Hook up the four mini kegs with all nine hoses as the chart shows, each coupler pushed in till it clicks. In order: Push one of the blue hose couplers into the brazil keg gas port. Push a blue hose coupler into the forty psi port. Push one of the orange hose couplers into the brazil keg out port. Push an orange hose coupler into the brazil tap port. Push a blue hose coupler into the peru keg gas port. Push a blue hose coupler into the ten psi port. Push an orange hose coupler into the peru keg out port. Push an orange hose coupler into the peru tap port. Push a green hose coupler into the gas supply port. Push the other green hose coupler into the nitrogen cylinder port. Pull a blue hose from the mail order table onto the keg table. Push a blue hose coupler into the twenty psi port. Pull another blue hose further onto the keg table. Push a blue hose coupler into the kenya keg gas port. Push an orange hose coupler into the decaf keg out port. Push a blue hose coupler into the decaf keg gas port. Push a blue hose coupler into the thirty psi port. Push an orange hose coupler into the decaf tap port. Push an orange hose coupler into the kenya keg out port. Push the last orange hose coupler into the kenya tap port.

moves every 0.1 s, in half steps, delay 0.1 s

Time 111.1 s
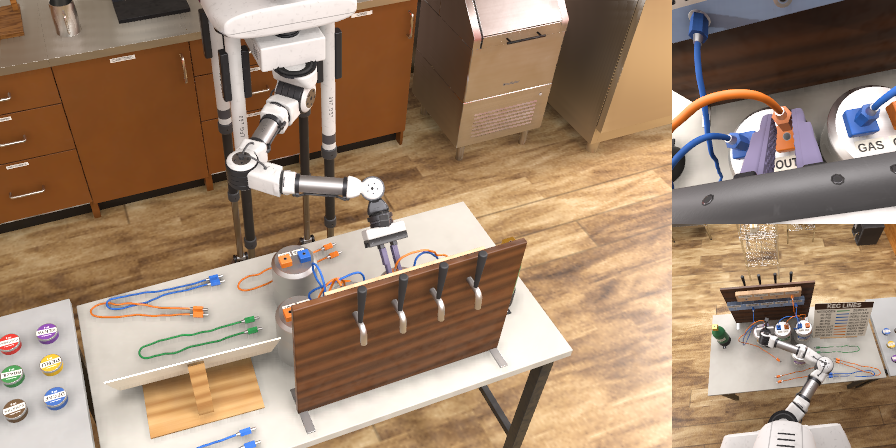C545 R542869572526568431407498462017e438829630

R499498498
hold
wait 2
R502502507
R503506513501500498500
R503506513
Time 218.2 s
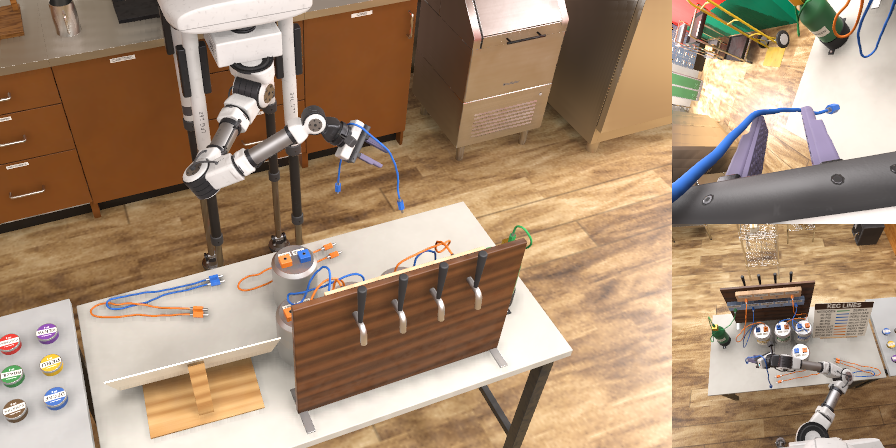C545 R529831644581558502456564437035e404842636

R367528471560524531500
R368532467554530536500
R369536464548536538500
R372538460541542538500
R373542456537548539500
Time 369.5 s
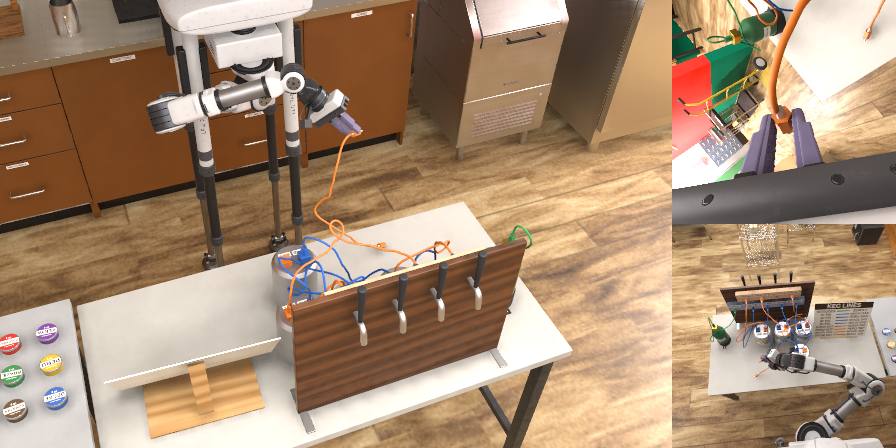C545 R517803646575565488436576513017e388795648

R525392476436482468500
R527400476432484467500
R530406475431488466500e503518490
R536412475430494468500
R546414477431502471500
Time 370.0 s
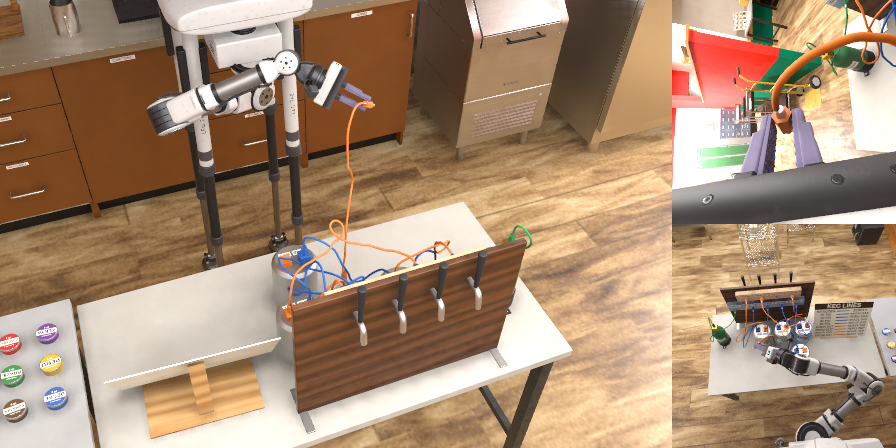C545 R525777640592529472461581457017e390797646

R561426484442508478500
R575438490457512484500
R581452491468514489500
R575460492475514491500
R547476496485510494500
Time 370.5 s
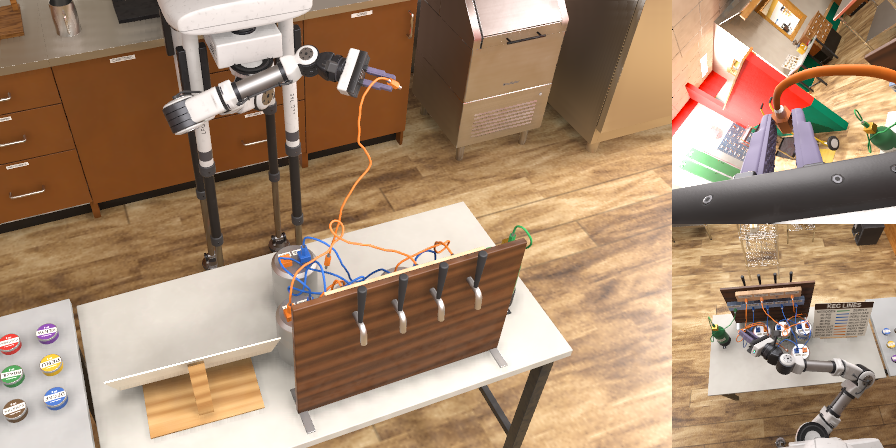C545 R540761636592501460468563429017e403790641

R517492499
R501500498500502500500
hold
R500500500
hold
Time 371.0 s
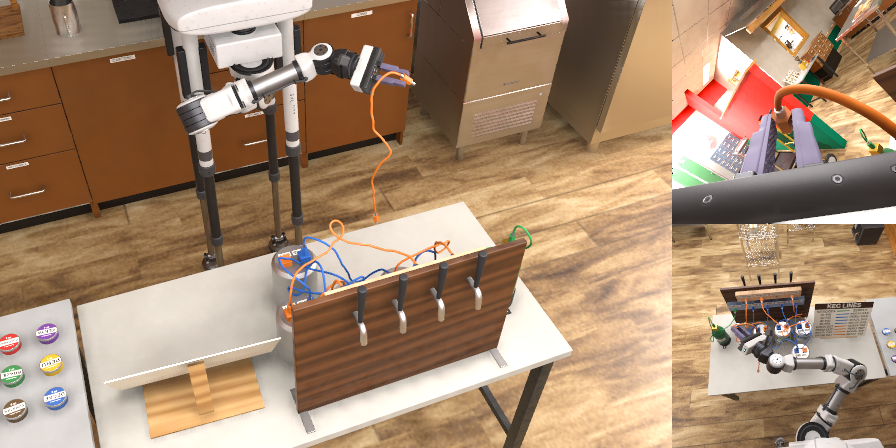C545 R546758636590496456466559427017e411788639

hold
R505482495487502496500
R513466491471504492500
R524456490466506488500
R532462490467508491500e552520477
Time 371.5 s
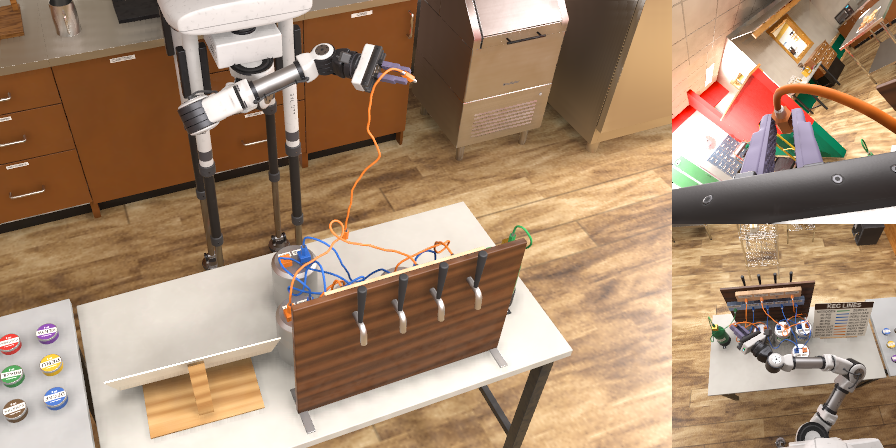C545 R548753635589488455467550420017e414789637

R543502489478512513500e554500486
R545550488488514534500e547484496
R533588484499514549500e538490496
R513610483505512555500e529508492
R472614475505508549500e485522494
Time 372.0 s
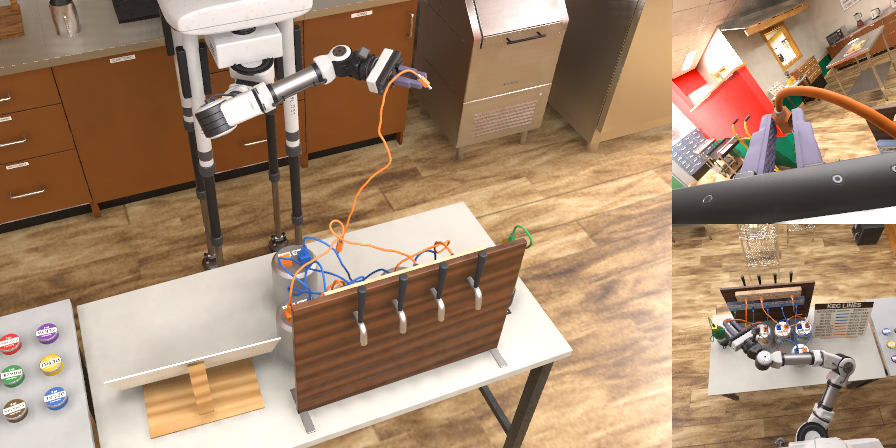C545 R557762631585501448450530419017e426790634

R433608471504504538500e435526503
R410596467503502528500e406532511
R405590467502500521500e400540518
R406588466503500518500e396548523
R404588465504500516500e398550532
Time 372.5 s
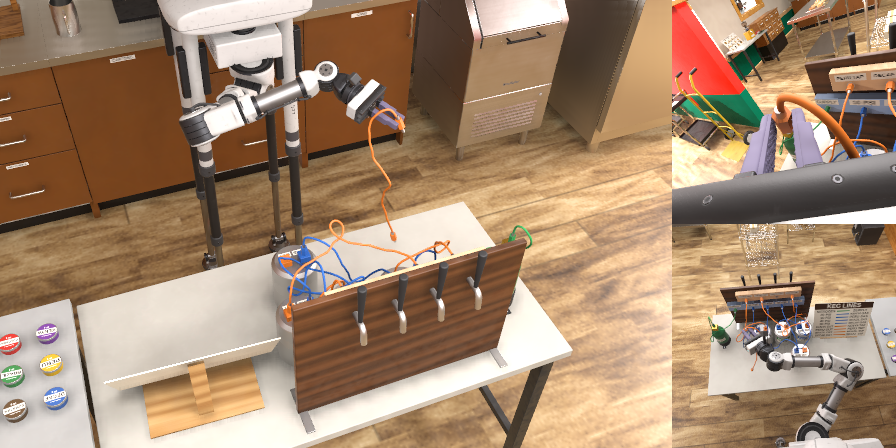C545 R538789623580526446441516421017e404800637

R401586466504500514500e399552541
R401586466504502514500e402552547
R401584466502502515500e408552553
R401586466502500515500e412548563
R402586464504500514500e419544569
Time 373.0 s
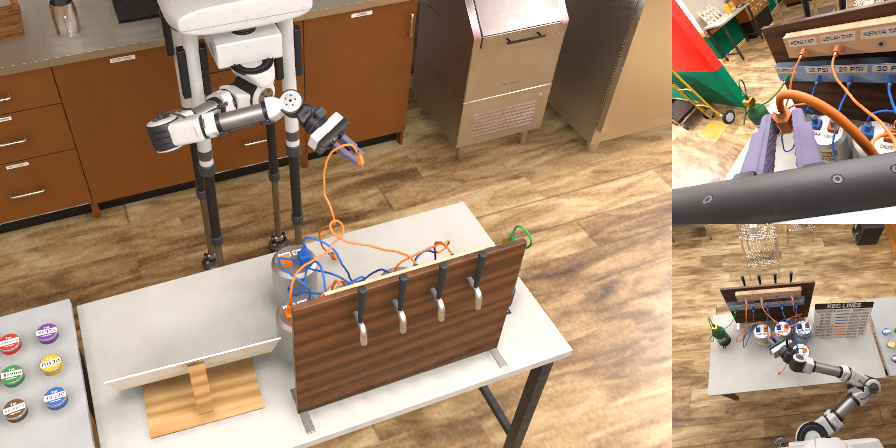C545 R513811615575538446439511422017e379814650

R402586464504500514500e423540574
R401584466504502516500
R401584466504502516500
R401586466504500516500
R401586466503500513500
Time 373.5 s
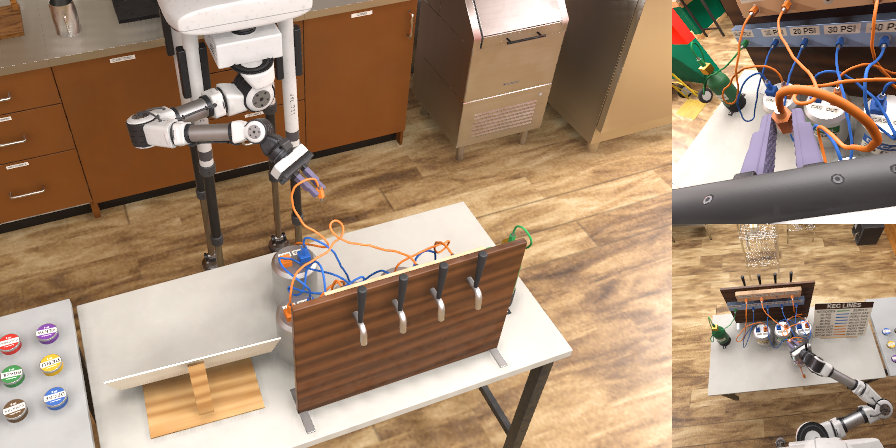C545 R487833606570548447437506422017e362824670

R401586466503500513500e462522570
R405588467503500513500
R422598474503502513500
R447606481502502509500
R480596484501500504500
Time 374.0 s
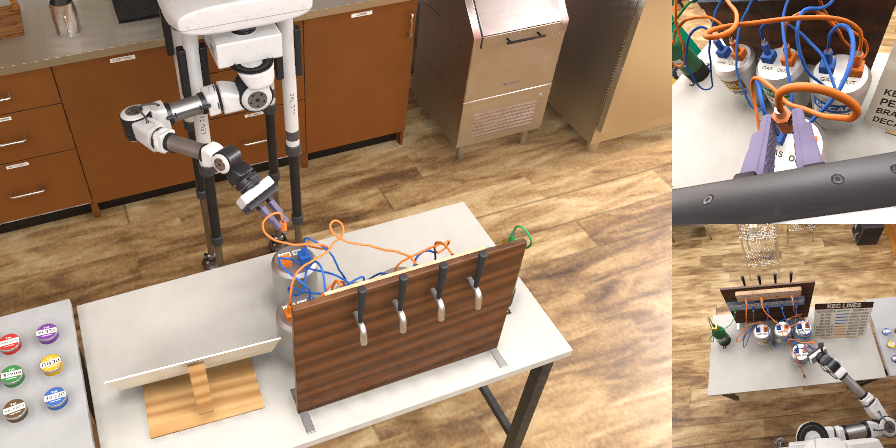C545 R464857599564557448437501422017e355833684

R502574484501500502500
R523540475
R530512467
R522500475
hold
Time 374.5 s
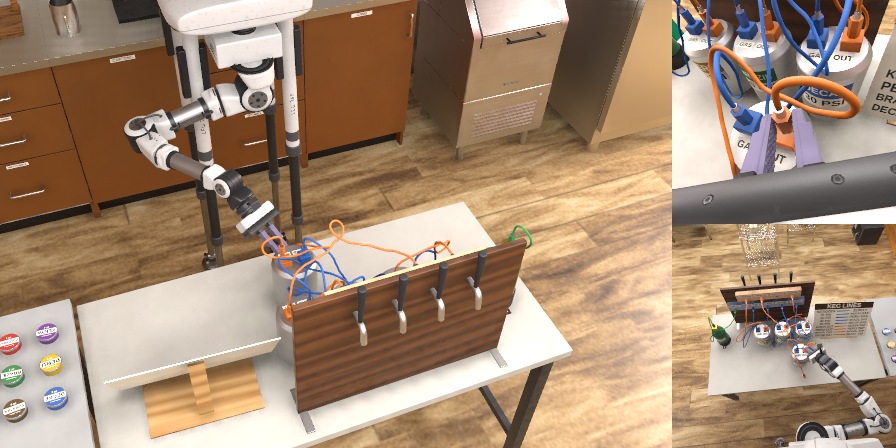C545 R467870592564558449437501422017e359838677

hold
hold
R502500501
hold
R502502509
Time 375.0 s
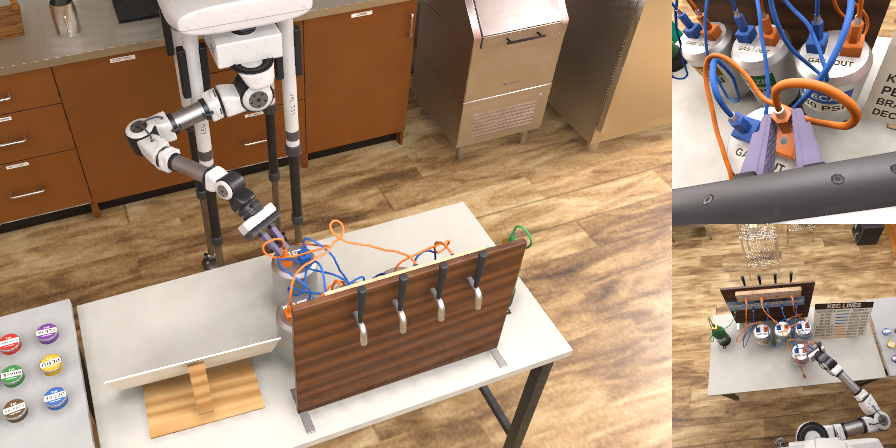C545 R468869592563558449437501423017e359839677

R502504515498500501500
R501506513
R500506508
R501506504
R501508502
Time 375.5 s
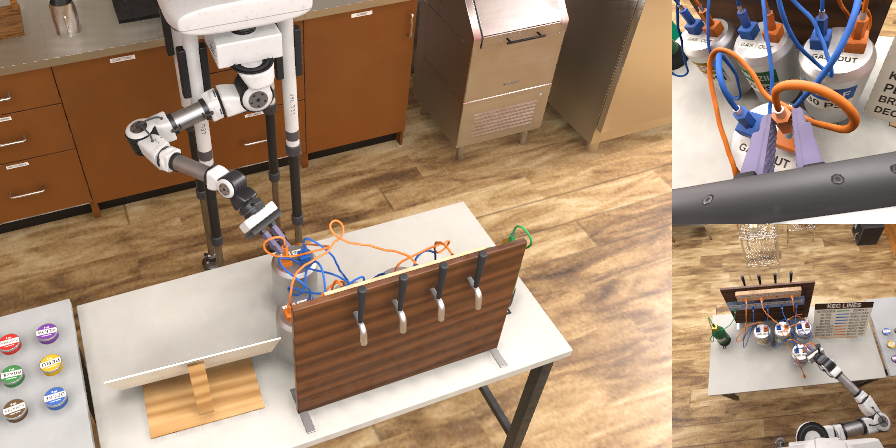C545 R468871594563557448437499423017e359840679

R499510502
R498508499
R498508499
R500508500
R500508500
